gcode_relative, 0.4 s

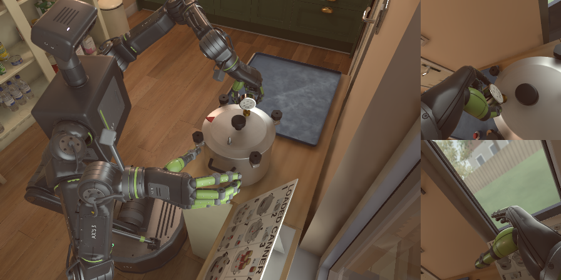R 477 -341 412, 69 68 -25, 72 -66 20, 96, tips 15 -12 123, 21 106 124, 4 106 125, -13 107 122, -28 104 102. L 543 39 235, 0 1 -100, -100 -4 0, 31, tips 16 -15 124, 15 -77 125, 7 -44 65, -10 -41 58, -21 -40 53. Base. Camera 525 -684 898, -10 64 -77, 99 10 -4

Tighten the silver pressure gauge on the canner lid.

T1 G91 G1 X0.1 Y-0.2 Z0.0
T2 G91 G1 X0.2 Y0.9 Z-1.1 A0.1 B0.1 C-45.0 S16.5
T2 M100 (middle) 0.0 -1.0 -2.5
T2 M100 (ring) -0.9 -0.6 -1.4
T2 M100 (little) -0.5 -1.1 -1.9
